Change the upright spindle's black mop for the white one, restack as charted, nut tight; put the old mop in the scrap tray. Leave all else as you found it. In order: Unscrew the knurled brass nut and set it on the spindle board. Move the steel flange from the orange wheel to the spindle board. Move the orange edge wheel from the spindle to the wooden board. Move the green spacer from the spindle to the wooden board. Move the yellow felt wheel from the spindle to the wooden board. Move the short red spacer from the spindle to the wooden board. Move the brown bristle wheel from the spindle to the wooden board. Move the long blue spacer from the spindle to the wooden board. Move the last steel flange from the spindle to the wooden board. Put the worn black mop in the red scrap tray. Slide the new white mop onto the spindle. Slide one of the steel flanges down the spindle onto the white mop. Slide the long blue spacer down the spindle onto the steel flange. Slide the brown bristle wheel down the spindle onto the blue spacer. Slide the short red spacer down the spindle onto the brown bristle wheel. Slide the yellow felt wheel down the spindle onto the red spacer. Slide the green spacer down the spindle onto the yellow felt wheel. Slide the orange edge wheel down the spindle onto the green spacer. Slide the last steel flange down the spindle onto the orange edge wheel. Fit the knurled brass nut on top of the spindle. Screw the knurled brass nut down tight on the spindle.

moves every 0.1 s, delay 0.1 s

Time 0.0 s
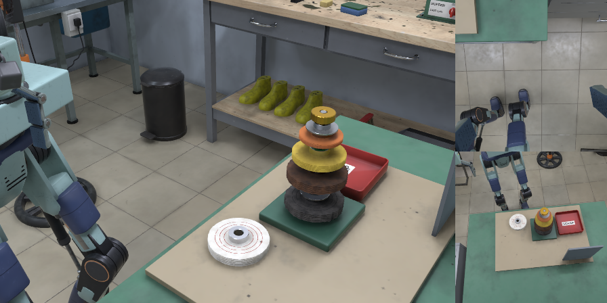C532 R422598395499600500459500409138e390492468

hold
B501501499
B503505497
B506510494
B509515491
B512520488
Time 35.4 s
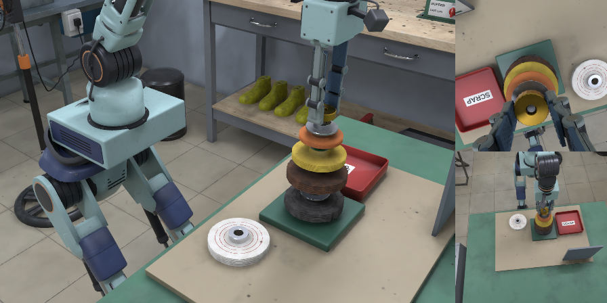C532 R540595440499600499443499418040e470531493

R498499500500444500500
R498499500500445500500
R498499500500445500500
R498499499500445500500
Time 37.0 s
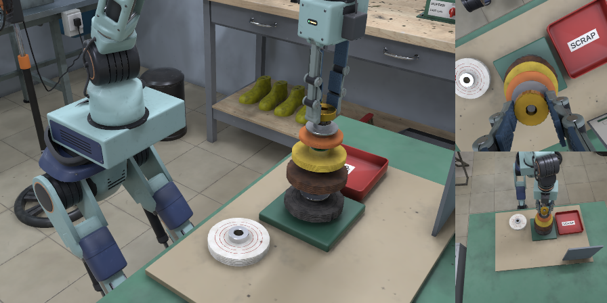C532 R540595440500600500576500565040e463533482

R500500500500500500500
hold
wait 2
R499500499500500500511
hold
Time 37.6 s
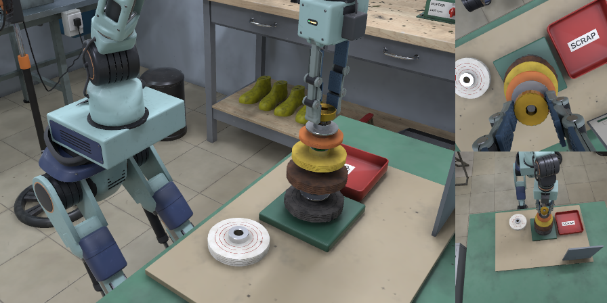C532 R540595440500600500576500565040e463533482

hold
hold
R500500501500509500500
R500499500500530500500
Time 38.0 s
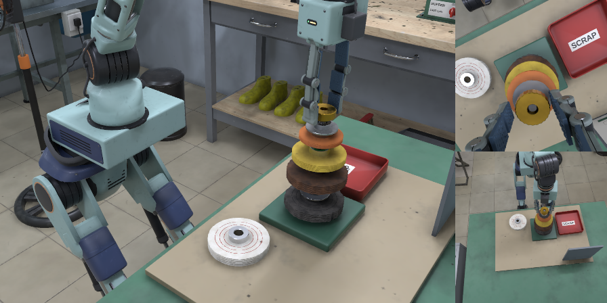C532 R540595440500600500577500564051e463533482

R499499499500547500500
R500500500500554500500
R500500500500554500500
R501500500501555500500
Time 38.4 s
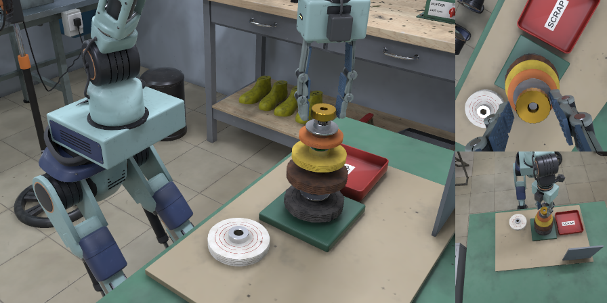C532 R539595440500600500600500501051e464532485

R500500500501555500500
R500500500500554500500
R500500501500554500500
R500500500500554500500
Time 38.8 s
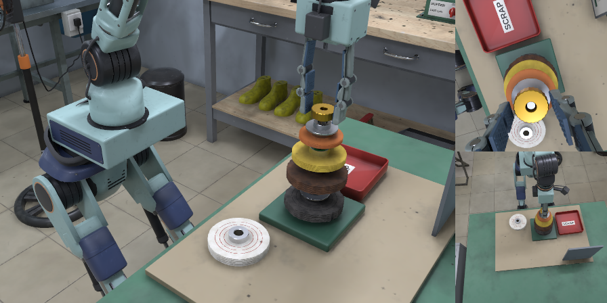C532 R539595439500600500568500427051e466531488

R500501499501554500500
R500500500501555500500
R500500500500555501500
R500500501500554501500
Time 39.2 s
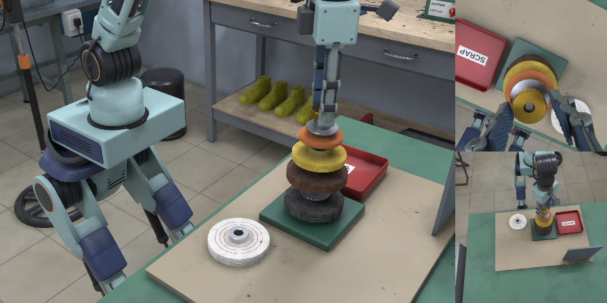C532 R539595439500600500493500400051e468531491

R500500500501554500500
R500500500501554500500
R500500500500554500500
R501500500500554500500
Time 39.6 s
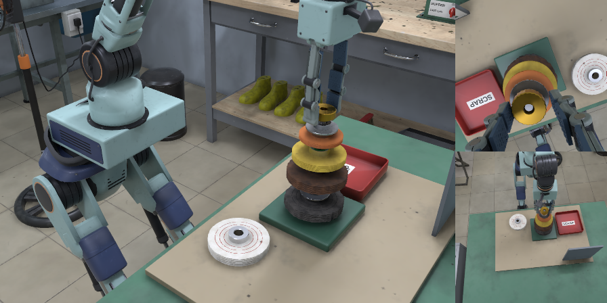C532 R539595439500600500422500437051e470531493

R500499500500555500500
R500500500500554500500
R500500500500554500500
R500500500501554500500
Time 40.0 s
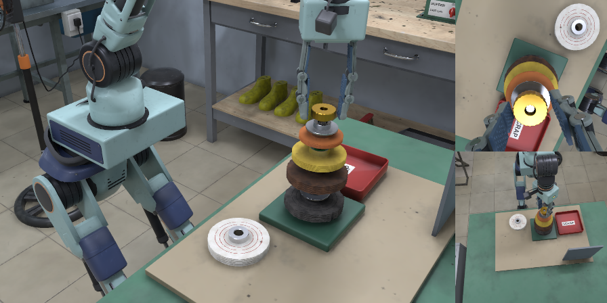C532 R539595440500600500401500514051e472530496

R500500500501554500500
R500500500500555500500
R500500500500555500500
R500501500501554500500
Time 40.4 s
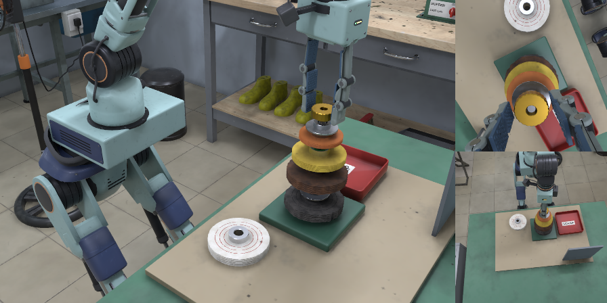C532 R539595440500600500443500582051e474531498

R500501500501545500500
R500500500500525500500
hold
hold
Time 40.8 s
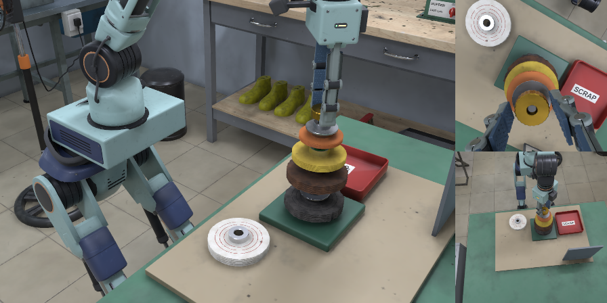C532 R539595440501600500492500600051e475531500

R500500500500500501460
R500500500500500500460
R500500500500500500460
R500500499500500500490
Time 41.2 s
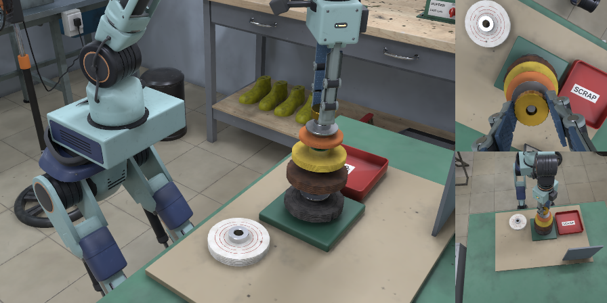C532 R539595440500600500493500600041e476531500

R500500499500500500490
R500500499500500500490
hold
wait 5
R500500499500477500500
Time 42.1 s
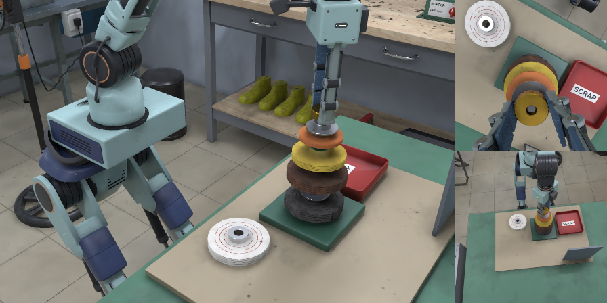C532 R539595440500600500493500600040e476531500

R500500499499454500500
R500500499499446499500
R500500499500446499500
R500500500499445500500
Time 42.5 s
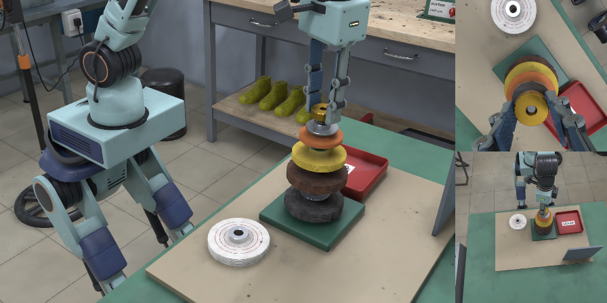C532 R539595440500600500442500582040e474531498

R500500500499445500500
R500500501500446500500
R499500501500446500500
R499500501500446500500
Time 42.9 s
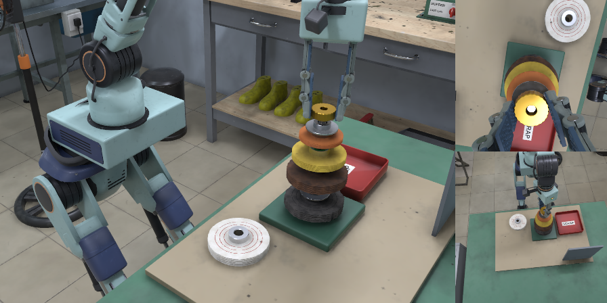C532 R540595439500600500401500513040e472531496

R499500501500446500500
R498500501500446500500
R498500501500445500500
R498500501500445500500
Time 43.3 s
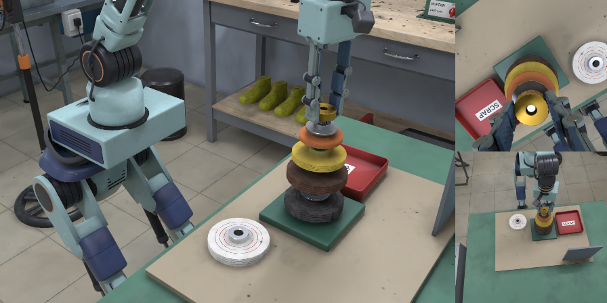C532 R540595440500600500422500437040e471531494

R498500500500446500500
R497500500500446500500
R497500500500446500500
R497500500500446500500
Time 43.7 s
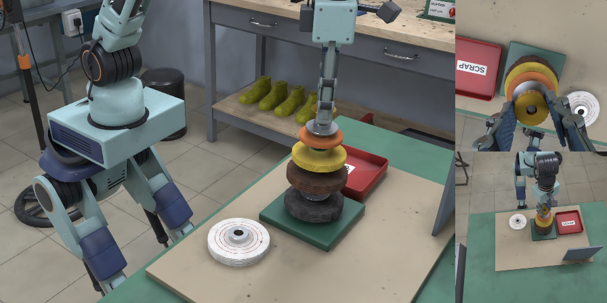C532 R540595440500600500494500400040e469531491

R497500500499445500500
R497500499499446500500
R497500499499446500500
R497499499499445500500
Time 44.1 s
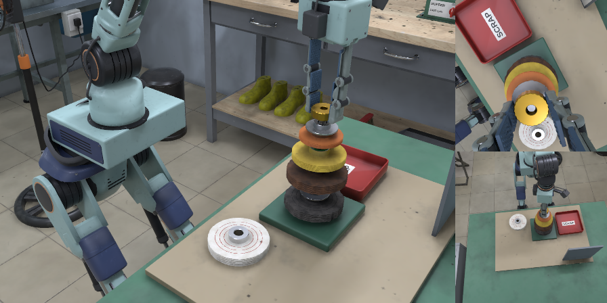C532 R540595440500600501569500427040e467531489

R497498499499446500500
R497497499499446500500
R497497499499445499500
R497496498499445499500e492501492
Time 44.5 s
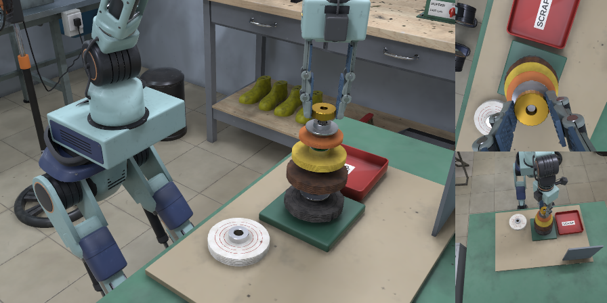C532 R540595440499600501600501500040e466532486

R498496499499449499500e493502491
R498498499499469500500
R498499499500489500500
hold
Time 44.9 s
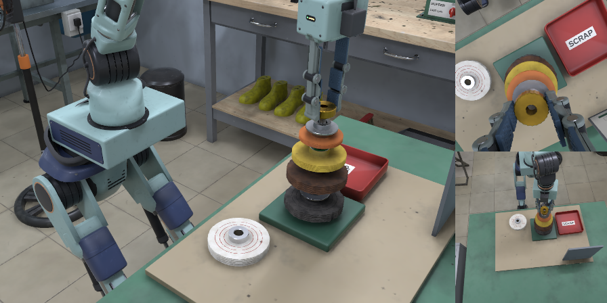C532 R540594440500600500577500564040e463532483

hold
R499496499499504501500
R499491499499508501500
R498485500500514500500
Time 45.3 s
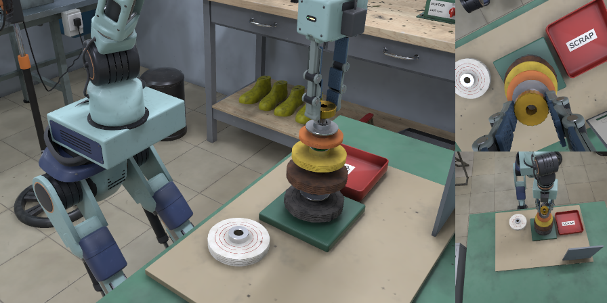C532 R540593440500600500577500564040e463533483

R497480500500519500500
R497481504500520500500
R497485506500518500500
R496491505500515500500
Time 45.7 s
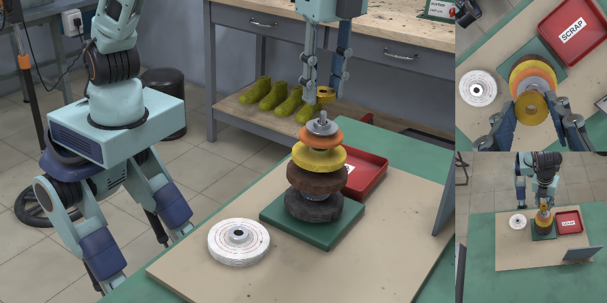C532 R539586440500600500590500543040e464532484

R497496504500515500500
R495501506500519500500
R492503510501525500500
R488506514501531500500
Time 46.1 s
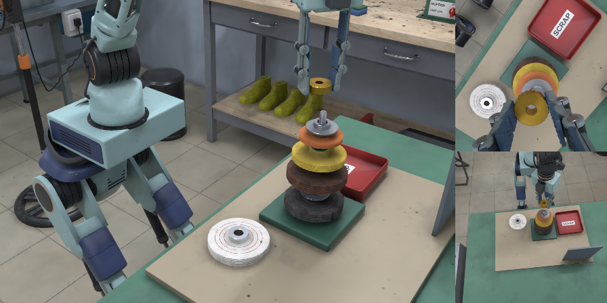C532 R537584442500600500598500519040e463530487

R486510516500535500500
R486515518500538501500
R486517517500540501500
R487519515501539500500
